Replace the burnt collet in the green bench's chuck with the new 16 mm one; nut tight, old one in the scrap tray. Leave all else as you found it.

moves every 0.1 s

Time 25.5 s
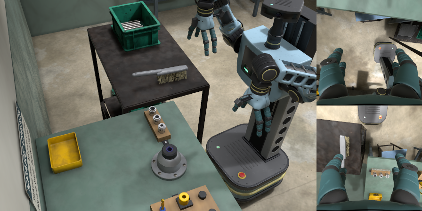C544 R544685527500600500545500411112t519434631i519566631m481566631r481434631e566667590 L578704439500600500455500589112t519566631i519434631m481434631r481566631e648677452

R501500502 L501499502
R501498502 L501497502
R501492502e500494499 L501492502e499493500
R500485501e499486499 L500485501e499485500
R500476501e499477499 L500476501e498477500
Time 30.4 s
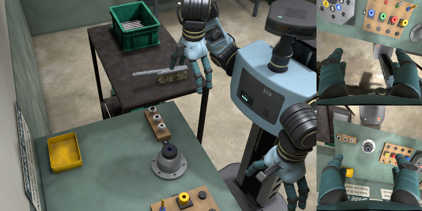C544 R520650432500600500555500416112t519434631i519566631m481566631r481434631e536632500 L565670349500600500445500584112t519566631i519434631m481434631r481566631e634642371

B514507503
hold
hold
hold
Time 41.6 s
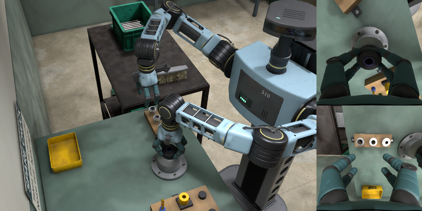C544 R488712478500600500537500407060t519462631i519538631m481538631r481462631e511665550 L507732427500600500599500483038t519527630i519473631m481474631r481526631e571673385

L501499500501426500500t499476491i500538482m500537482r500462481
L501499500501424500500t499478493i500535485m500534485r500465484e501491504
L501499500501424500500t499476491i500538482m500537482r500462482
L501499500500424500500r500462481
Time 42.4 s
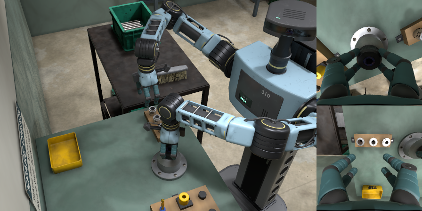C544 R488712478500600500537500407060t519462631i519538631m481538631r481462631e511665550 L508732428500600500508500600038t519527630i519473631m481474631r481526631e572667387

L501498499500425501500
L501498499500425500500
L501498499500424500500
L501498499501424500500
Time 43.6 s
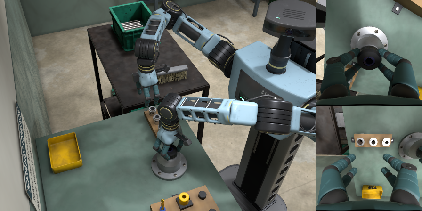C544 R488712478500600500537500407060t519462631i519538631m481538631r481462631e511665550 L507731428500600501434500425038t519526630i519473631m481474631r481526631e575655396

L502497499500424500500
L502497499500425500500e500498504
L502497499500425500500
L502497499500425500500
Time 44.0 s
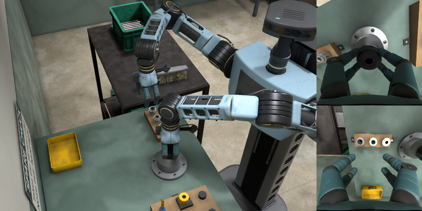C544 R488712478500600500537500407060t519462631i519538631m481538631r481462631e511665550 L507731427500600500511500401038t519526630i519473631m481474631r481526631e575653399

L502497499500424500500
L502497500500429500500
L502497500500437500500e502489523
L502497500500453500500e502488528
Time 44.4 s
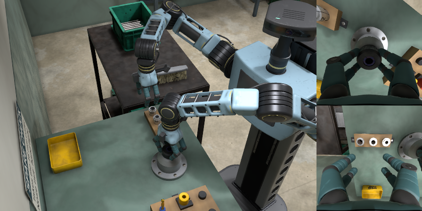C544 R488712478500600500537500407060t519462631i519538631m481538631r481462631e511665550 L507731427500600500579500438038t519526630i519473631m481474631r481526631e576650404

L502497500500471500500
hold
hold
hold
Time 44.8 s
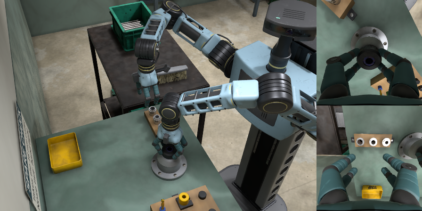C544 R488712478500600500537500407060t519462631i519538631m481538631r481462631e511665550 L507731427500600500592500460038t519526630i519473631m481474631r481526631e577647409

hold
L501498500t499482494i501530488m501529488r501470488
L501499500500501500500t500494498i500511497m500511497r500489497
L502500500500502500500t500501500i500499500m500499500r500501500
L502500500500505500500t500503500i500497500m500497500r500503500
L502500500500519500500t500504500i500495500m500495500r500504500e498506488
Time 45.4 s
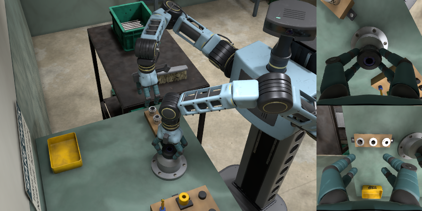C544 R488712478500600500537500407060t519462631i519538631m481538631r481462631e511665550 L507731427500600500591500458042t519529630i519471631m481472631r481528631e577647409

L502500500500535500500t499508501i500492500m500491500r500508500e496511478
L502500500500553500500t499508501m500490500r500509500
L501499499500565500500t499504501i500496500m500494500r500506500
L501499499500572500500m500498500r500502500
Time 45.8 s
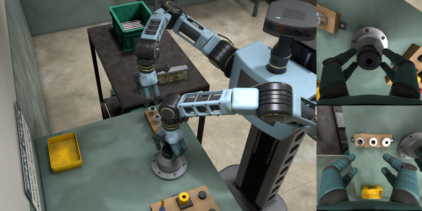C544 R488712478500600500537500407060t519462631i519538631m481538631r481462631e511665550 L507731428500600500568500427056t519536631i519464631m481464631r481536631e576650402

L501499500500574500500
L502500500500575500500m500501500
L502500500500575500500
L502500499500575500500
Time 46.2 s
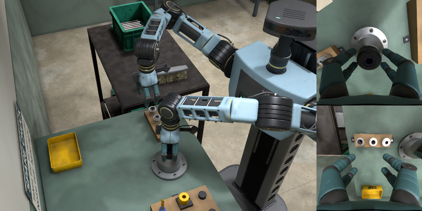C544 R488712478500600500537500407060t519462631i519538631m481538631r481462631e511665550 L507731427500600500494500400056t518536631i519464631m481463631r481537631e575655396

L501499499500575501500
L501499500500575501500
L501499500500575501500
L502500500499576500500
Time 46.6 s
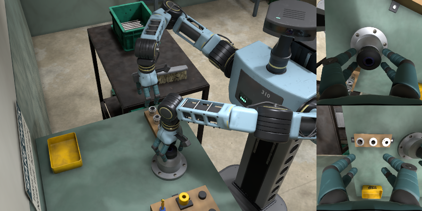C544 R488712478500600500537500407060t519462631i519538631m481538631r481462631e511665550 L507731427500600501416500446056t518536631i519464631m481464631r481537631e574660392

L502499500499576500500
L502500500500575501500
L501499500500575501500
L501500499500575501500e498511494
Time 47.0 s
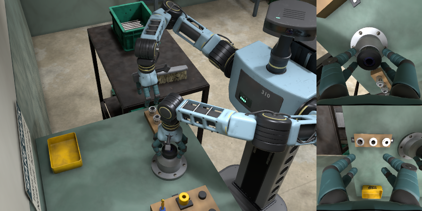C544 R488712478500600500537500407060t519462631i519538631m481538631r481462631e511665550 L507731428500600500403500526056t518536631i519464631m481464631r481537631e573664388

L501499499500575500500
L502500500499575500500
L502499500500576500500
L502500500500576501500
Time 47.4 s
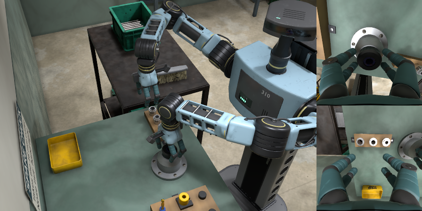C544 R488712478500600500537500407060t519462631i519538631m481538631r481462631e511665550 L507731427500600500454500589056t518536631i519464631m481464631r481537631e572668387

L502500499500576501500
L502500500500575501500
L501499500500575500500e498508499
L501499500500575500500
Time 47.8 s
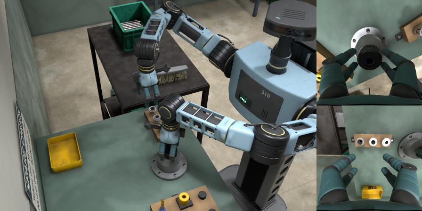C544 R488712478500600500537500407060t519462631i519538631m481538631r481462631e511665550 L507731427500600500535500594056t518536631i519464631m481464631r481537631e572671385

L501499500499576500500
L502499499499576501500
L502500499500576501500
L502500499500575500500
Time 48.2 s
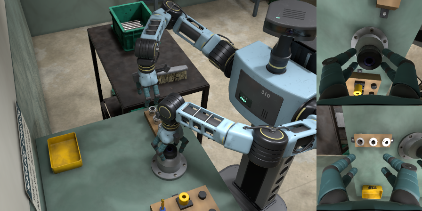C544 R488712478500600500537500407060t519462631i519538631m481538631r481462631e511665550 L507731427499600500593501536056t518536631i519464631m481464631r481537631e572674384

L501500500500574500500t500495500i500505500m500505500r500495500
L501500500500566500500
L501499501500555500500t500495500i500505500m500505500r500495500
L502499500499536500500t500495500i500505500m500505500r500495500
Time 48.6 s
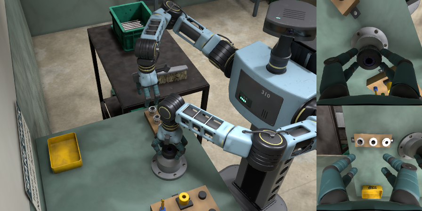C544 R488712478500600500537500407060t519462631i519538631m481538631r481462631e511665550 L507731427500600501593500463048t518532631i519468631m481468631r481532631e571676384

Lt500495500i500505500m500505500r500495500
Lt500495500i500505500m500505500r500495500
L501500500500502500500t500500499i500500499m500500501r500495500
Lt500495499i500508499m500507499r500493499
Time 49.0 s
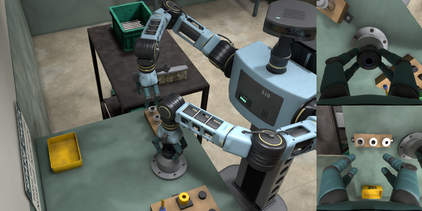C544 R488712478500600500537500407060t519462631i519538631m481538631r481462631e511665550 L507731427500600500586500448043t518529632i519470631m481471631r481529631e571677384

Lt500484495i500523493m500523493r500478493
Lt500475491i500537485m500536484r500465485
L501499499500490500500t500472490i500540482m500539482r500462482
L502499500500474500500t500473490e501495501
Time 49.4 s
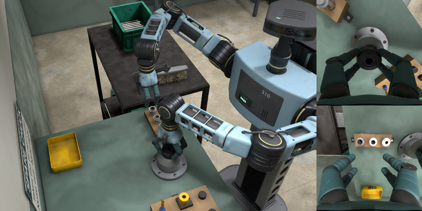C544 R488712478500600500537500407060t519462631i519538631m481538631r481462631e511665550 L507731427500600500586500449038t519527630i519472631m481473630r481526630e571677384

L502498500500455500500t499476492i500535485m500534485r500467486
L502498500500439500500t499480494i500530489m500529489r500472490
L501498500500430500500t499478492i500533486m500532486r500469487
L501498500500426500500t499475491i500537484m500536484r500465484
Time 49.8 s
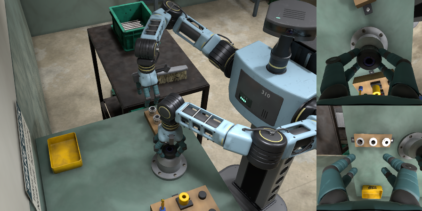C544 R488712478500600500537500407060t519462631i519538631m481538631r481462631e511665550 L507731427500600500599500514038t519527630i519472631m481473631r481526630e571675384

L501498500500425501500t499474490i500539482m500538482r500463482
L501498499500425501500e502490503
L501498499501425501500i500538482
L501498499501424500500
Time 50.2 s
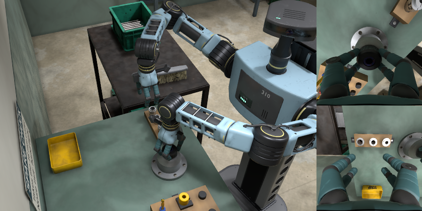C544 R488712478500600500537500407060t519462631i519538631m481538631r481462631e511665550 L508731428500600500557500582038t519527630i519473631m481474631r481526630e572672385

L501498499501424500500
L501498499500424500500
L501498499500424500500
L501498499500425500500e501488506
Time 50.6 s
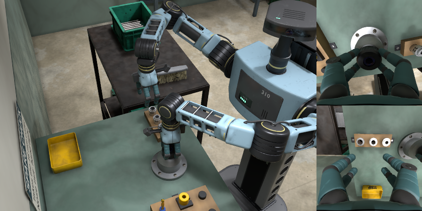C544 R488712478500600500537500407060t519462631i519538631m481538631r481462631e511665550 L508731428500600500477500597038t519527630i519473631m481474631r481526630e572669386

L501498499500425500500
L501498499500425500500
L501497499500424501500
L501497498500424501500
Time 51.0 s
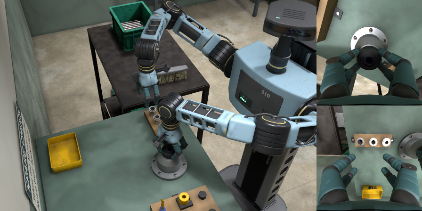C544 R488712478500600500537500407060t519462631i519538631m481538631r481462631e511665550 L507731428500600500412500548038t519527630i519473631m481473631r481526630e573666388

L501497498500424500500
L501497498500424500500e502487510
L501497498500424500500
L502497498500424500500
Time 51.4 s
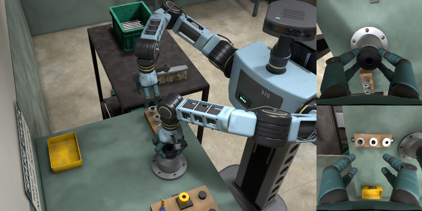C544 R488712478500600500537500407060t519462631i519538631m481538631r481462631e511665550 L507731428500600500406500467038t519527630i519473631m481473631r481526630e573662390

L502497499500425500500
L502497499500425500500
L502497499500425500500
L502497499500424500500e503485515
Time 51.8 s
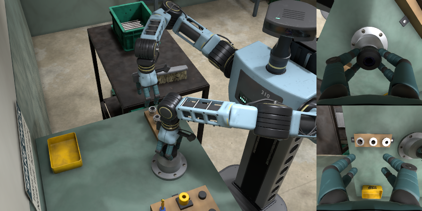C544 R488712478500600500537500407060t519462631i519538631m481538631r481462631e511665550 L507731428500600500460500408038t519527630i519473631m481473631r481526630e574658393

L502497499500424500500
L502497499500424500500
L502497499500425500500
L502497499500425500500
